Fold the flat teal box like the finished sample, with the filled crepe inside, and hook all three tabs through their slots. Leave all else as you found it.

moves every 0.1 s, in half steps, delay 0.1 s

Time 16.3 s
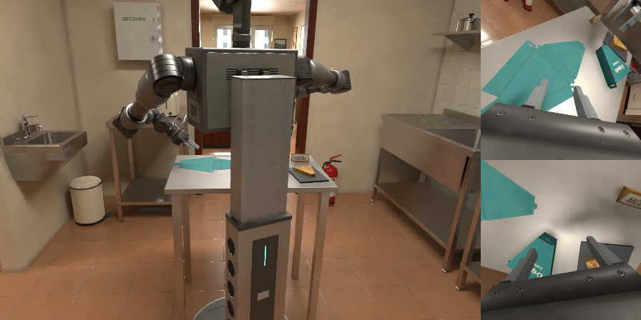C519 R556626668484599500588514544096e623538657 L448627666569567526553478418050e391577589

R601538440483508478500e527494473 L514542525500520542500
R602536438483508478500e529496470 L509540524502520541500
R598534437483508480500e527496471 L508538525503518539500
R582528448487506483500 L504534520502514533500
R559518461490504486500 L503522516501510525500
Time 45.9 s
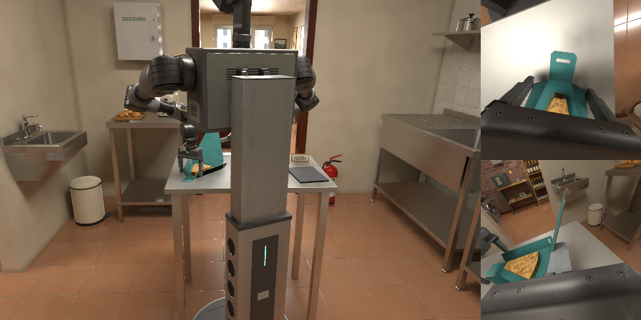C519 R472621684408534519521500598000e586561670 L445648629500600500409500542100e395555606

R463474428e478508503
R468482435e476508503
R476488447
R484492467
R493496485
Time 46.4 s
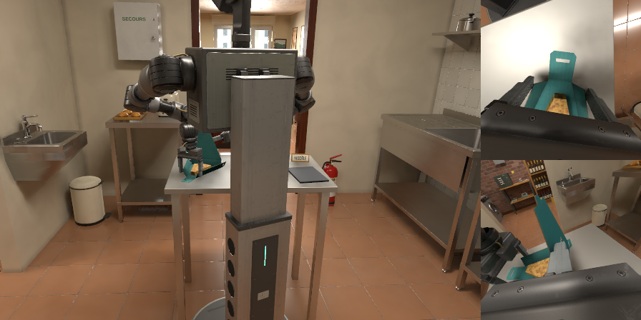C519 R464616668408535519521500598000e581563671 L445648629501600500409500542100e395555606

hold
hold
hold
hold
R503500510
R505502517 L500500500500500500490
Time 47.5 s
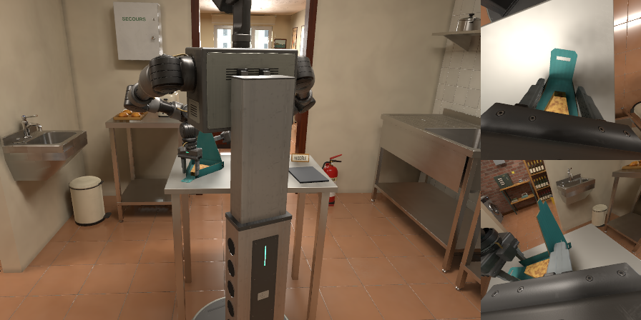C519 R465616670408534519521500598000e582562671 L445648629501600500409500542062e395555606

hold
L500500500500500500494
R501500502 L500500500500500500513
R503500510
R505498517
R505498515
hold
R500500500
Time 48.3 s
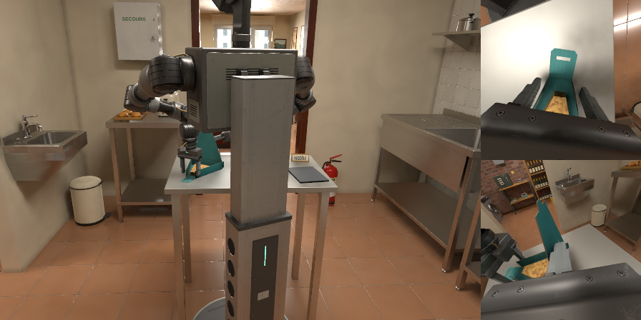C519 R465616672408534519521500598000e583561671 L445648629501600500409500542074e395555606

hold
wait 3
L496500487500496500500
L491500471500492500500
L485502452499488502500e481490491
L480504441499486502460e476488489
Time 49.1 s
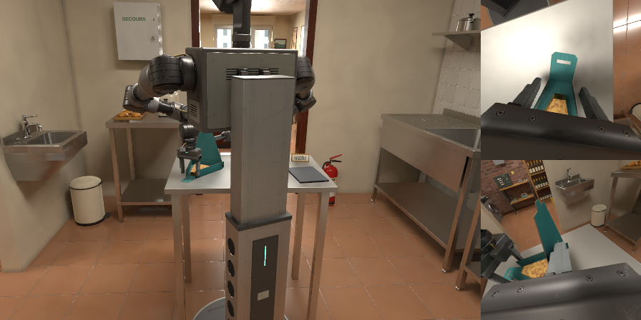C519 R465616672408534519521500598000e583561671 L445648626500600500408500540074e393555605

L478504436500490500460e469494480
L479508437500496500460
L481514451500500500469
R498500499500498500500 L488518468
R491502490499492498500 L493518485
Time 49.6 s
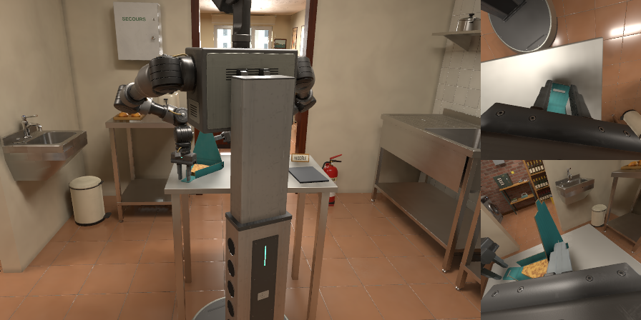C519 R465616672408534519521500598000e583561671 L440650612500600500406500534026e386555600

R481504479501484496500 L499514496
R469510461500474492500 L501510504
R462516449500470485500 L502504506
R463528440499470477500
R471538440500472471500
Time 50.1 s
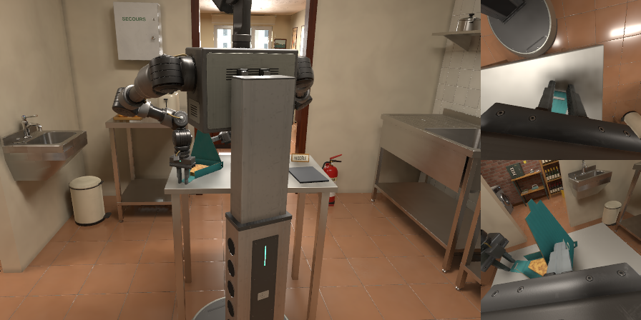C519 R460618665408539505505500600000e577559674 L439653610500600500406500534024e386557598

R480548449501474468500e429468520
R485554457503476468500
R489560464505476467500
R491562469505476469500
R491558478506478473500
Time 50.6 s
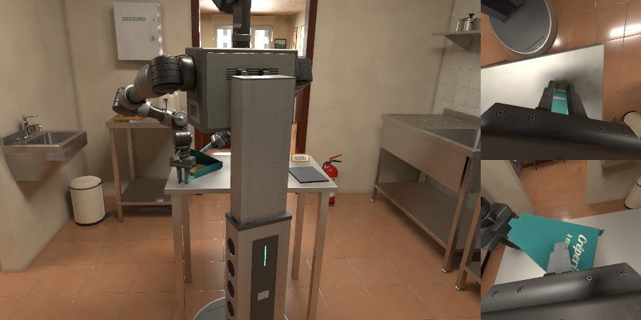C519 R455630652423562487482500598000e559553677 L439653611500600500406500534024e386557598

R495550483504482480500
R497536490502488487500
R498524494502492491500
R499512498 L502500506
L504500507
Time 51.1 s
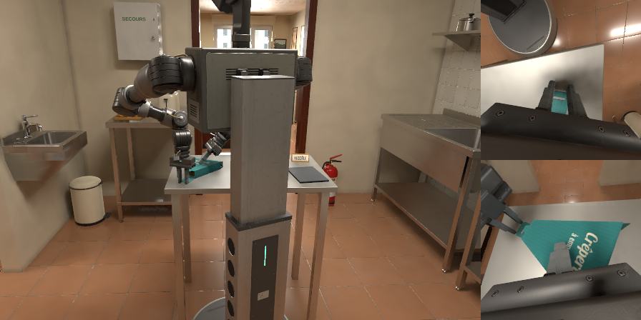C519 R453641649436574479469500595000e547552677 L439653611500600500406500534024e386557598

hold
L505496509
L505490509
L505484509
L503478510
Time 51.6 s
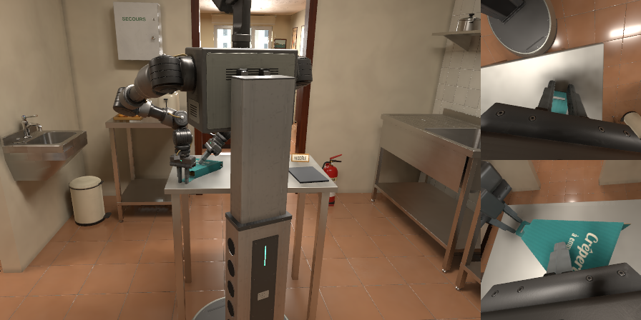C519 R453641649436574479468500595000e546552677 L439652611499600499406499534024e386557599

L503474511
L505474515
L506478513
L501494502
L496512487
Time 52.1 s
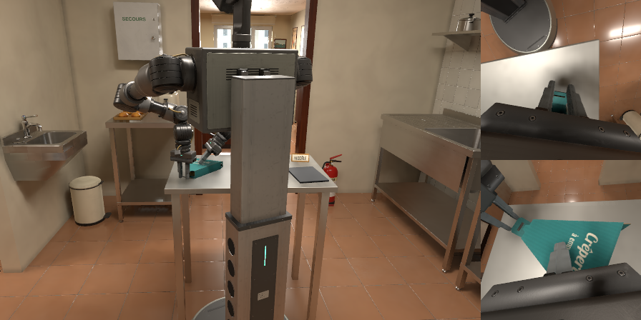C519 R453641649436574479468499595000e546552677 L440646613499600500406499534024e386553601

L492526481
L494532487
L499524502
L503510510
L507490515
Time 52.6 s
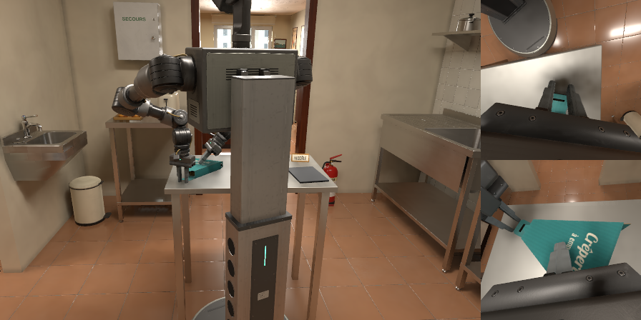C519 R453641649436574479468500595000e547552677 L439652611500600500406500534024e386557598

L507474515e507476517
L509464524
L512466532
L516474539
L516480545
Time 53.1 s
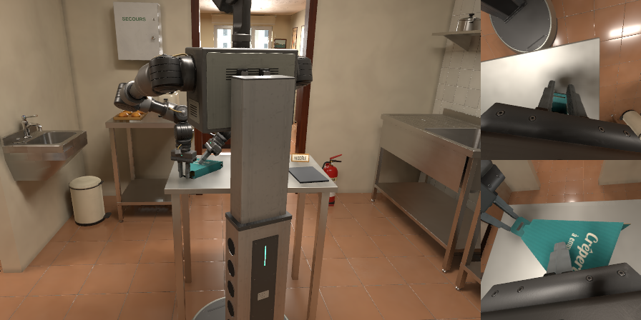C519 R453641649436574479469499595000e546552677 L440646614499600500406499534024e387552602

L515488543
L514492538
L510496526
L506498519
hold
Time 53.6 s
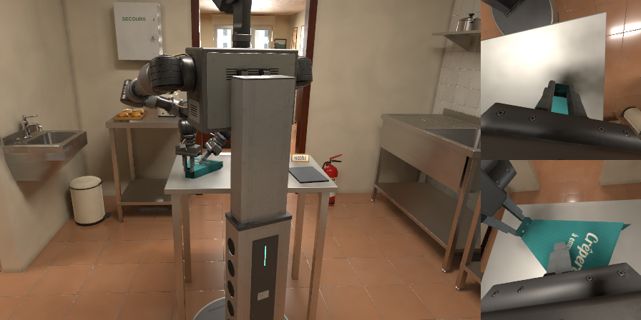C519 R453641649436574479468500595000e547552677 L444643624500600500406500534024e392549606

L502500506
hold
hold
L497494497e497484503
R499506496 L494486487500500500540e490478501
R499498496 L486470475500500500540e480470496
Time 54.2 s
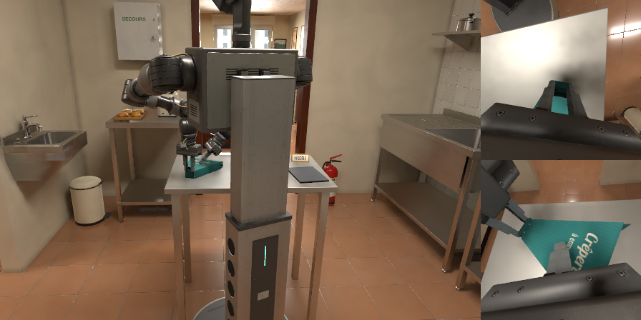C519 R453641649436574479468500595000e546552677 L444642624500600500406500534024e392548607

R501484498 L481458466500500500540e475458495
R505464496 L477444459500500500540e477434499
R511448497500500500540 L476436455500500500537e470434492
R530438495500500500540 L476428455e469426488
R546436492500500500540 L474426456e473416487
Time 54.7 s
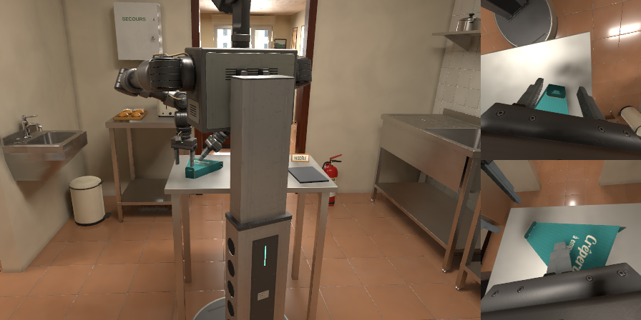C519 R454635648437574479468500595002e548547678 L440631616500600500406499534073e387536606

R560432490500500500540 L472424454e474414485
R565434487500500500540 L474428456
R569430485500500500540 L478440463
R567434486500500500529 L484456474
R555444489e556454500 L491476484
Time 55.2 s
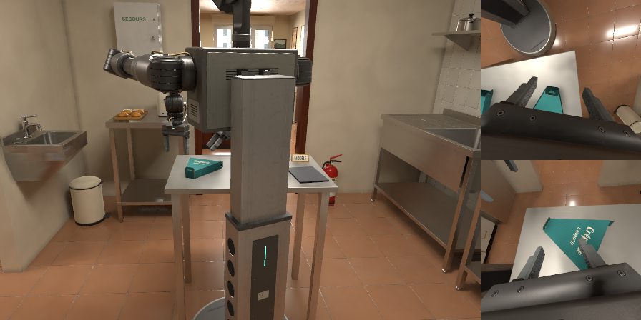C519 R469618646437574479469500595074e563535681 L434613605500600501406500534088e379518601

R539460492e542464500
R522480496e521478500
L501502502
hold
hold
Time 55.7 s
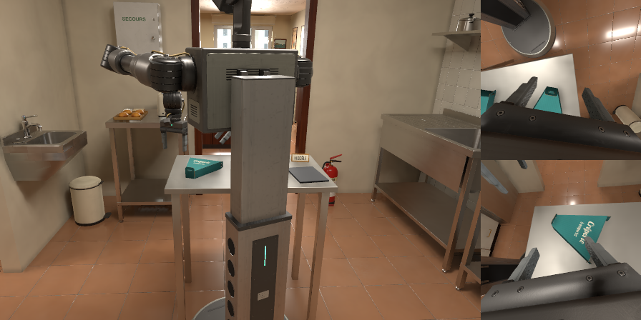C519 R478609644436574479469500595088e572527681 L432610604500600500406500534088e378515600

hold
hold
hold
hold
hold
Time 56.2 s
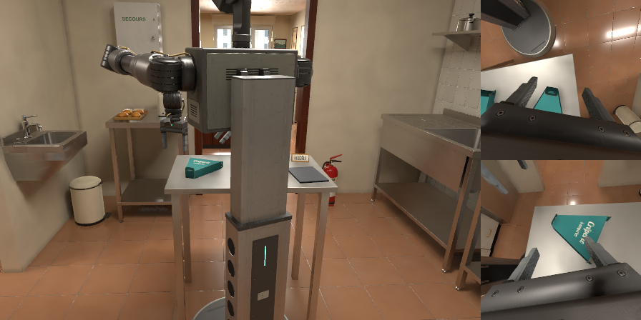C519 R478609644436574479469500595088e572527681 L433610603500600500406500534088e378515600

hold
hold
hold
hold
hold
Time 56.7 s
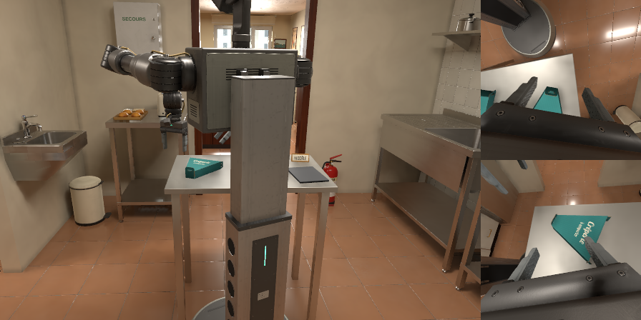C519 R477609644436574479469500595088e572527681 L432610603500600500406500534088e378515600

done
